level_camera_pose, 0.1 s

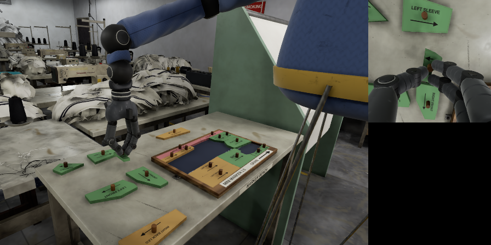R -194 361 718, 0 100 -1, 65 1 76, 1, tips 0 -14 176, 15 13 179, -15 8 177. Base. Camera 427, 2 33 94, 100 -5 0
R452590429500600499565501576001t500500500i500500500m500500500 B500500500

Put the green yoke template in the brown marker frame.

R452589429500600499565501576000t500503499i500496499
